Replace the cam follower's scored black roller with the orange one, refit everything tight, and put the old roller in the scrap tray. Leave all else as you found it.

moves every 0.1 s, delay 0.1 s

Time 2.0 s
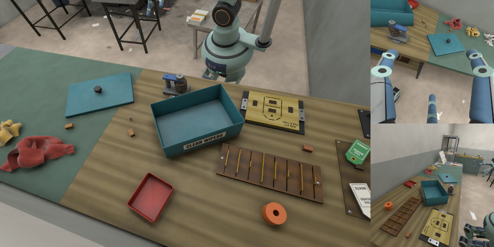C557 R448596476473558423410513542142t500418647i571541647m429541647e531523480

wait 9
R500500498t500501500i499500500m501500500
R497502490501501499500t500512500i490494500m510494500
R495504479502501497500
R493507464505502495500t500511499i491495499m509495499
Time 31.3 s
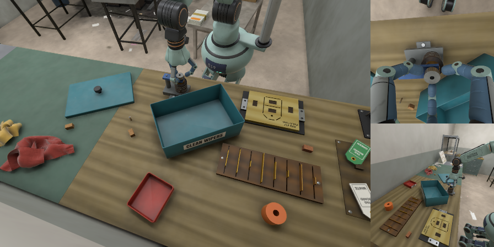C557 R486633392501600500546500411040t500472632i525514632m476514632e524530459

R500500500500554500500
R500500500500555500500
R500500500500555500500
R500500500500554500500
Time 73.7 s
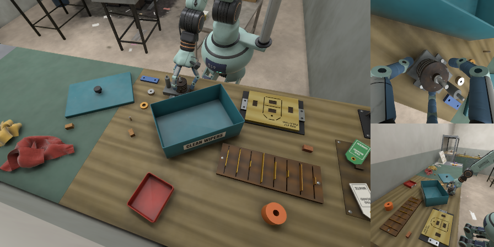C557 R485644392477589461403477507078t500448647i538522647m461522647e531525470

Rt500505500i499499500m502499500
Rt500505500i496498500m504498500
Rt500505500i496498500m504498500
Rt500505500m504498500
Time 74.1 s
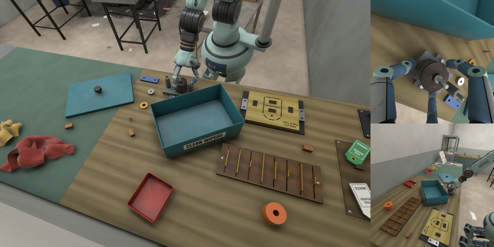C557 R485644392477589461403477507066t500456647i534519646m466520647e531525470

Rt500505500i496498500m504498500
Rt500505500i496498500m504498500
Rt500505500m500499500
Rt500505500i501501500m499500500
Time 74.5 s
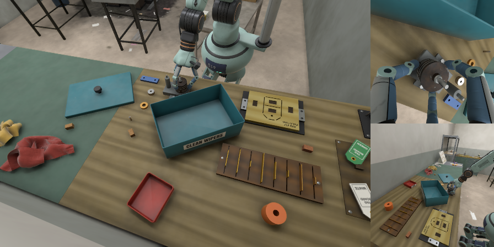C557 R485644392477589461403477507057t500462647i531518646m469518647e531525470

Rt500502500
Rt500512497i485491495m517491495
R500500500t500523491i470482486m531482486
Rt500532485i461477477m540477476
Rm538478476
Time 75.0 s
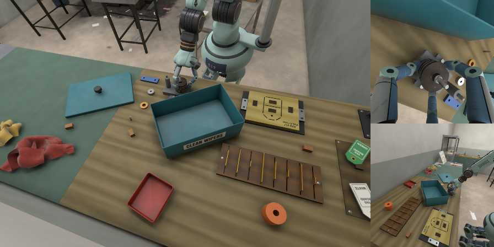C557 R485644392477589461403477507052t500466646i530517646m471517646e531525470

R499499499503500498500
R499499498506500496500
R499498498507500495500i463479478m537477476
R499496498507500496500
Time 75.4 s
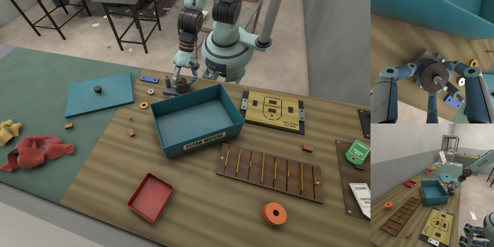C557 R485644392480592466402480506050t500467646i528516646m471517646e530526468

R499494499505500497500
R499492499i466480479
R499488500
R500485500500500500500
